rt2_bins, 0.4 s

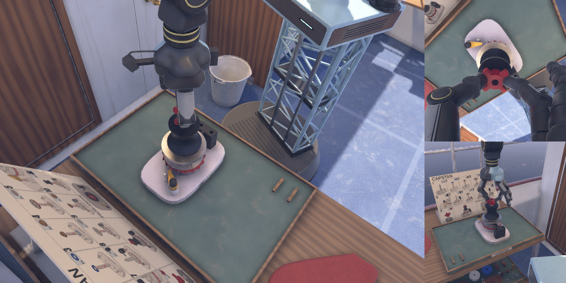R 638 303 227, 0 0 -100, -29 -96 0, 25, tips 0 -25 175, 30 95 176, 0 23 178, -30 94 176. Camera 820 709 699, -34 -51 -79, -88 47 7

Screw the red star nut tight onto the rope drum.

0 133 125 128 127 129 131 206 128 126 128 128 129 127 128 132 129 128 130 127
